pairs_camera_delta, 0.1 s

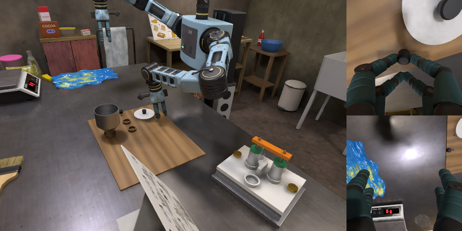R -362 -416 1104, -3 85 53, 34 51 -79, 112, tips 19 -66 131, 19 66 131, -19 66 131, -19 -66 131. L -56 -8 1020, 17 82 54, -12 -53 84, 15, tips 19 15 129, 19 -16 131, -19 -5 130, -19 4 131. Base. Camera 578, 4 -85 -53

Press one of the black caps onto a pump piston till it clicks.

R: position x=+0 y=+0 z=+0 | L: position x=+10 y=-7 z=-15 rotation rx=+0.2 ry=-4.2 rz=-2.7 grip=-15 thumb thumb_x=+0 thumb_y=-27 thumb_z=-16 index index_x=+0 index_y=+42 index_z=-32 middle middle_x=+0 middle_y=+40 middle_z=-36 ring ring_x=+0 ring_y=-40 ring_z=-37
